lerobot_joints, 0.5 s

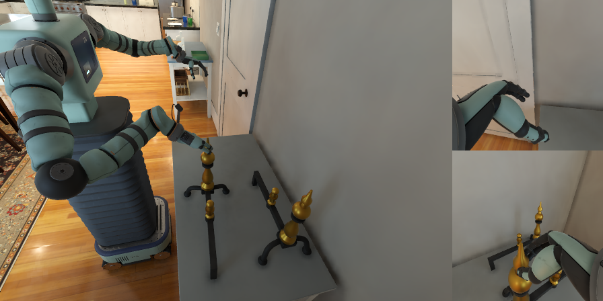R joints 15 61 -34 127 33 -89 156, 449 -290 1076, 56 37 -74, 55 -84 0, 21, tips 9 23 103, 17 58 105, 4 56 105. L joints 32 58 -31 121 55 -79 124, 499 200 1158, 32 -56 -76, -87 -50 0, 69, tips 13 1 104, 18 -81 106, 3 -80 106. Torso joints 424. Base. Camera 351 -865 1552, 22 73 -64, 97 -24 6
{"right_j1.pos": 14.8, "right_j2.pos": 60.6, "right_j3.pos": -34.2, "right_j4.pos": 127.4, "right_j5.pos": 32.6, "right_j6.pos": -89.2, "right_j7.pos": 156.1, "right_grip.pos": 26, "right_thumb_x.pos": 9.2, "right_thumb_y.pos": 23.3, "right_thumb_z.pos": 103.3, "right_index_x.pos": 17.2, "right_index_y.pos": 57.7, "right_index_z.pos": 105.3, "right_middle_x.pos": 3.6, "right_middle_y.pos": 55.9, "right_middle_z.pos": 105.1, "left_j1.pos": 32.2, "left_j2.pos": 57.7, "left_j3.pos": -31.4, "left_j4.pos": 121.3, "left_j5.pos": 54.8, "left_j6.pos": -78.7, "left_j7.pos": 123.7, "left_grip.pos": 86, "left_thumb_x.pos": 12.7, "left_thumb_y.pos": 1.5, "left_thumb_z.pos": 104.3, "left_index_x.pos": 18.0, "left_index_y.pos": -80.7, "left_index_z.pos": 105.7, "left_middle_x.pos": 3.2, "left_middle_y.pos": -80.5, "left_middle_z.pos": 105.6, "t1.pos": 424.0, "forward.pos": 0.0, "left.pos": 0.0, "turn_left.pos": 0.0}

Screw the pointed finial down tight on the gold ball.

{"right_j1.pos": 12.8, "right_j2.pos": 57.3, "right_j3.pos": -31.2, "right_j4.pos": 126.8, "right_j5.pos": 32.0, "right_j6.pos": -89.6, "right_j7.pos": 152.7, "right_grip.pos": 33, "right_thumb_x.pos": 8.6, "right_thumb_y.pos": 19.8, "right_thumb_z.pos": 103.3, "right_index_x.pos": 17.0, "right_index_y.pos": 60.6, "right_index_z.pos": 105.7, "right_middle_x.pos": 3.4, "right_middle_y.pos": 59.2, "right_middle_z.pos": 105.7, "left_j1.pos": 32.1, "left_j2.pos": 57.6, "left_j3.pos": -31.5, "left_j4.pos": 121.1, "left_j5.pos": 54.5, "left_j6.pos": -78.4, "left_j7.pos": 123.6, "left_grip.pos": 86, "left_thumb_x.pos": 12.6, "left_thumb_y.pos": 1.9, "left_thumb_z.pos": 104.3, "left_index_x.pos": 17.9, "left_index_y.pos": -81.4, "left_index_z.pos": 105.6, "left_middle_x.pos": 3.3, "left_middle_y.pos": -80.7, "left_middle_z.pos": 105.6, "t1.pos": 425.3, "forward.pos": 0.1, "left.pos": 0.1, "turn_left.pos": 0.0}
